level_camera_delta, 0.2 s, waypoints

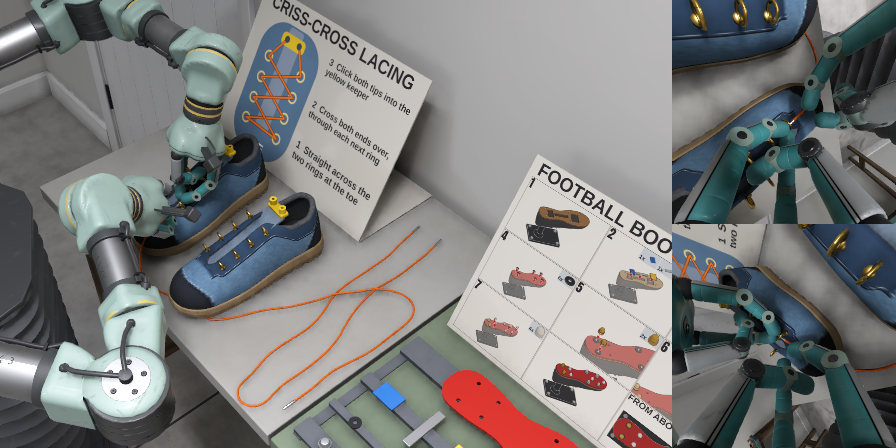R -273 898 968, 19 66 73, -60 66 -45, 18, tips 0 24 114, 11 6 147, -12 7 147. L -250 909 1004, -27 94 -20, -57 -33 -75, 10, tips 0 -28 102, 5 1 143, -6 1 143. Base. Camera 1000, 0 70 72, 100 0 0

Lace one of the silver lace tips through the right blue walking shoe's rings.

R498498496500500500499t500500500i500500500m500500500 L500500500500500500507t500500500i484504490m516501491 B500500500
